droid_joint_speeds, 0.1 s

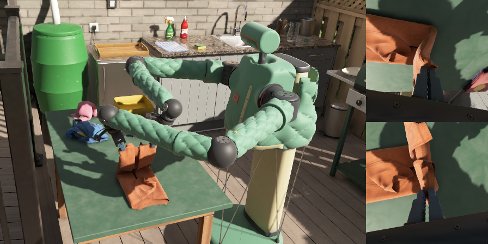R joints 95 19 -94 114 -106 100 92, 669 76 982, 34 -22 -92, 0 -97 23, 7. L joints 88 32 -86 86 -69 94 -127, 814 71 984, -34 -21 -92, 0 -97 22, 3. Torso joints 625. Base. Camera 1232 1521 1856, -40 -81 -44, -91 41 7

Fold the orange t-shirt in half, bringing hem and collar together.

[0.04, -0.30, -0.06, -0.25, 0.08, 0.05, 0.05, 0.93, -0.03, 0.21, 0.03, 0.03, 0.02, 0.01, -0.15, 0.99, -0.003, 0.000, -0.001, -0.01]
